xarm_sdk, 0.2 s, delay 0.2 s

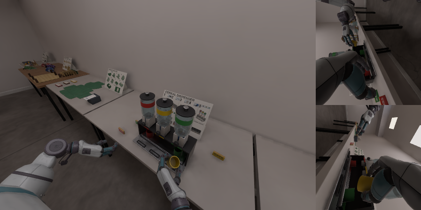R 489 78 127, 93 -1 -35, 16 90 41, 49, tips 22 21 153, 30 91 154, 6 90 154. L 464 497 87, 86 -1 -51, 2 100 0, 67, tips 22 -14 153, 30 -101 155, 5 -102 155. Base. Camera 194 35 688, 76 33 -56, 39 -92 0
right.set_servo_cartesian([488.7, 78.0, 126.7, 131.0, 57.2, 125.6])
right.set_gripper_position(353)
right.move_thumb(21.8, 20.7, 153.4)
right.move_index(30.0, 90.7, 154.4)
right.move_middle(5.7, 90.3, 154.3)
left.set_servo_cartesian([464.3, 497.2, 87.1, 179.5, 59.6, 178.7])
left.set_gripper_position(479)
left.move_thumb(21.6, -14.2, 153.4)
left.move_index(29.6, -101.5, 154.6)
left.move_middle(5.4, -101.9, 154.7)
base.move(0.0, 0.0, 0.0)

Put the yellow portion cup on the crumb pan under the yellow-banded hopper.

right.set_servo_cartesian([514.0, 175.4, 109.1, 164.1, 60.9, 152.1])
right.set_gripper_position(248)
right.move_thumb(22.4, 35.4, 151.2)
right.move_index(29.7, 81.2, 152.8)
right.move_middle(5.7, 85.0, 153.1)
left.set_servo_cartesian([464.2, 497.4, 86.6, 179.6, 59.6, 178.7])
left.move_thumb(21.6, -13.5, 153.4)
left.move_index(29.6, -102.1, 154.7)
left.move_middle(5.5, -102.0, 154.7)
base.move(0.0, -0.1, 0.0)
